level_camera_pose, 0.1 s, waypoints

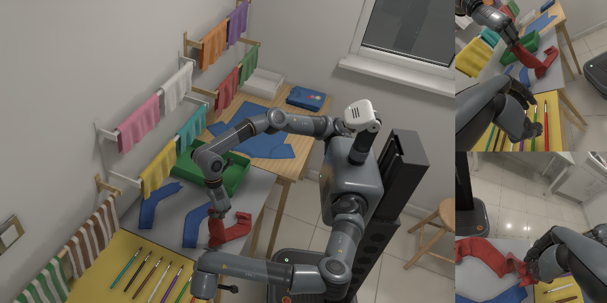R 39 1129 880, -16 96 24, 50 29 -82, 0, tips 15 46 121, 24 55 125, 6 56 125, -13 50 121. L 8 1181 612, -1 100 0, 7 0 -100, 35, tips 17 -22 123, 26 -73 124, 6 -73 124, -15 -73 121. Base. Camera 1346, 5 68 73, 100 -7 0
R510782470484596524550529418000t500500500i500500500m500500500r500500500 L502795403499600500507500400035t500500500i500500500m500500500r500500500 B500500500

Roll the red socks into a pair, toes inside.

R511783471478595523565532431000t505523487i498483492m500491495 L502795403499600499508499400034m500501500
